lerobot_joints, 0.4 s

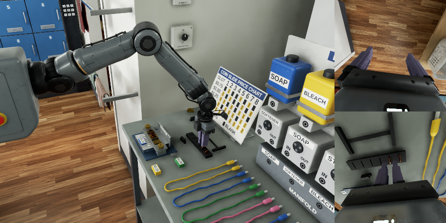R joints 29 120 -117 80 -7 36 -19, -78 -787 55, 0 0 -100, -100 -4 0, 16. L joints 33 -12 -13 73 -9 -108 25, 579 58 33, 0 0 -100, 0 100 0, 94. Torso joints 557. Base. Camera -916 -289 786, 80 -31 -51, -37 -93 -1
{"right_j1.pos": 29.2, "right_j2.pos": 119.8, "right_j3.pos": -116.7, "right_j4.pos": 80.2, "right_j5.pos": -6.6, "right_j6.pos": 35.6, "right_j7.pos": -19.1, "right_grip.pos": 17, "left_j1.pos": 32.9, "left_j2.pos": -11.8, "left_j3.pos": -12.8, "left_j4.pos": 73.5, "left_j5.pos": -8.7, "left_j6.pos": -108.3, "left_j7.pos": 25.4, "left_grip.pos": 100, "t1.pos": 557.2, "forward.pos": 0.0, "left.pos": 0.0, "turn_left.pos": 0.0}

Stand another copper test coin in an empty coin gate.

{"right_j1.pos": 30.6, "right_j2.pos": 118.1, "right_j3.pos": -118.4, "right_j4.pos": 79.2, "right_j5.pos": -5.9, "right_j6.pos": 34.8, "right_j7.pos": -18.7, "right_grip.pos": 17, "left_j1.pos": 32.9, "left_j2.pos": -11.8, "left_j3.pos": -12.8, "left_j4.pos": 73.5, "left_j5.pos": -8.7, "left_j6.pos": -108.3, "left_j7.pos": 25.4, "left_grip.pos": 100, "t1.pos": 557.2, "forward.pos": -0.1, "left.pos": 0.1, "turn_left.pos": 0.0}
